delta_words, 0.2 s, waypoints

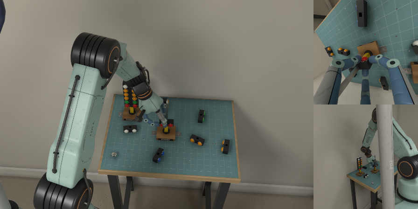R 21 1071 851, 40 91 -13, -47 32 82, 22, tips 0 -20 147, 16 8 144, -17 9 146. Base. Camera 1149, 0 75 66, 100 0 0

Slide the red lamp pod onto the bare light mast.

R down 4 near 2 tipaway 0 close 15t500506498i497498500m504497498 B500500500
